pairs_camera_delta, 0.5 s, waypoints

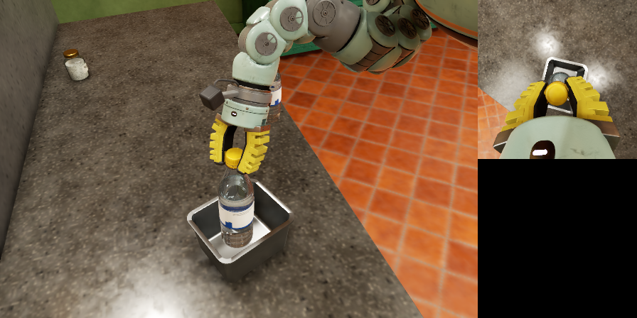R -7 3 580, -21 93 30, -85 -32 41, 24. Camera 1420, -5 -73 -68

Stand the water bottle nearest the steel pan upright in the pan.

position x=+2 y=+31 z=+29 rotation rx=-0.5 ry=+0.1 rz=-0.1 grip=-22
